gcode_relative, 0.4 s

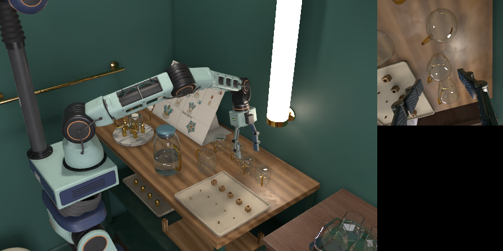R 672 -143 902, -2 -26 -97, 100 -4 -1, 86. Base. Camera -392 -1197 1894, 51 70 -51, 80 -59 -2

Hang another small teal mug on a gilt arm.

G91 G1 X2.5 Y2.2 Z-30.6
